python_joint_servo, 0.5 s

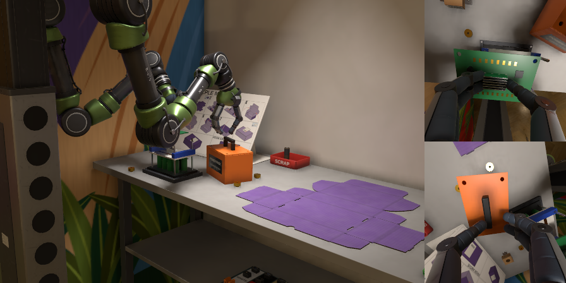R joints -12 15 113 -17 -98 -156, 544 -150 973, -10 4 -99, -94 33 11, 28, tips 0 -23 145, 12 22 147, -12 22 147. L joints -19 5 125 40 -109 130, 422 34 972, -1 0 -100, 0 -100 0, 35, tips 0 25 145, 12 -26 147, -12 -26 146. Torso joints 633. Base. Camera -584 -1236 1285, 68 70 -22, 72 -70 1
right.servo_j([-0.204, 0.261, 1.971, -0.297, -1.703, -2.715])
right.gripper.move(0.028)
right.move_thumb(0.000, -0.023, 0.145)
right.move_index(0.012, 0.022, 0.147)
right.move_middle(-0.012, 0.022, 0.147)
left.servo_j([-0.326, 0.093, 2.175, 0.706, -1.910, 2.267])
left.gripper.move(0.035)
left.move_thumb(0.000, 0.025, 0.145)
left.move_index(0.012, -0.026, 0.147)
left.move_middle(-0.012, -0.026, 0.146)
torso.move(0.633)
base.move(0.000, 0.000, 0.000)

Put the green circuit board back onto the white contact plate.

right.move_thumb(0.000, -0.024, 0.145)
right.move_index(0.012, 0.022, 0.146)
left.servo_j([-0.426, 0.117, 2.132, 0.637, -1.858, 2.308])
left.gripper.move(0.020)
left.move_thumb(0.000, 0.010, 0.140)
left.move_index(0.012, -0.013, 0.143)
left.move_middle(-0.012, -0.012, 0.142)
